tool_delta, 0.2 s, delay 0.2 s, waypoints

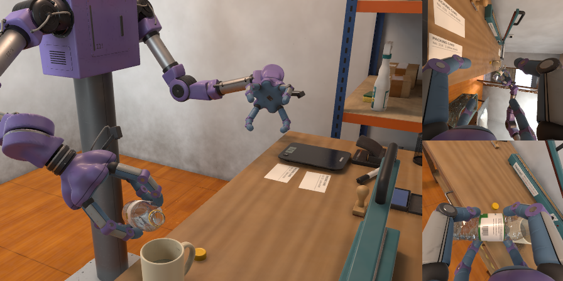R -144 427 707, 76 65 4, -9 16 -98, 78, tips 0 -50 178, 49 -3 177, -3 48 178, -49 4 178. L 185 357 1215, -18 26 -95, 66 -68 -31, 132, tips 0 76 179, 75 0 179, 0 -75 179, -75 0 179. Camera 530, 0 35 94, 100 0 0

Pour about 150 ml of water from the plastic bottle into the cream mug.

R523467525499517475485t500510497i485504496m503484495r516496495 L500500499500501501501i500500500m500499500r499500500
